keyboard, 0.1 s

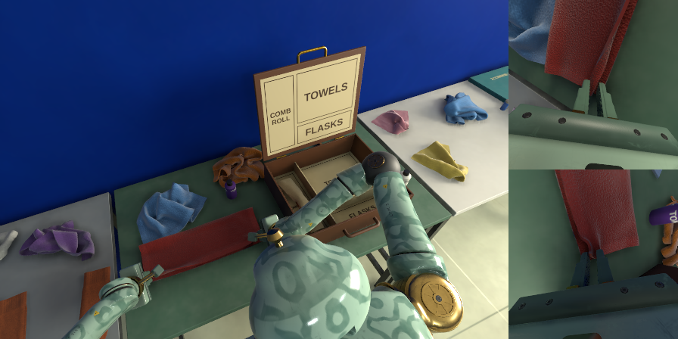R -14 896 482, -39 83 41, -31 -54 78, 13. L -380 898 344, -7 84 54, 32 54 -78, 14. Base. Camera 924, -3 75 66, 100 5 0

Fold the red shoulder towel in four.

R> s1 z7 L> z6
